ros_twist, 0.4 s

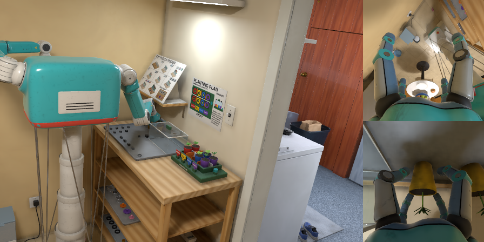R 329 -699 55, 4 -50 -87, 76 -54 35, 71, tips 0 -43 123, 43 0 123, 0 42 123, -42 0 123. L 415 51 365, 0 0 -100, 0 -100 0, 126, tips 0 73 123, 73 0 123, 0 -73 123, -73 0 123. Base. Camera -1573 418 872, 78 -54 -32, -53 -84 12

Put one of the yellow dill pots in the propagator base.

right_twist: {linear: {x: 0.001, y: -0.002, z: -0.004}, angular: {x: 0.00, y: 0.00, z: 0.00}}
right_gripper: {position: 0.062}
right_thumb: {thumb_x: 0.000, thumb_y: 0.013, thumb_z: 0.000}
right_index: {index_x: -0.012, index_y: 0.000, index_z: 0.000}
right_middle: {middle_x: 0.000, middle_y: -0.013, middle_z: 0.000}
right_ring: {ring_x: 0.015, ring_y: 0.000, ring_z: 0.000}
left_twist: {linear: {x: 0.000, y: 0.000, z: 0.000}, angular: {x: 0.00, y: 0.00, z: 0.00}}
left_gripper: {position: 0.126}
left_thumb: {thumb_x: 0.000, thumb_y: 0.000, thumb_z: 0.000}
left_index: {index_x: 0.000, index_y: 0.000, index_z: 0.000}
left_middle: {middle_x: 0.000, middle_y: 0.000, middle_z: 0.000}
left_ring: {ring_x: 0.000, ring_y: 0.000, ring_z: 0.000}
cmd_vel: {linear: {x: 0.000, y: 0.000}, angular: {z: 0.000}}
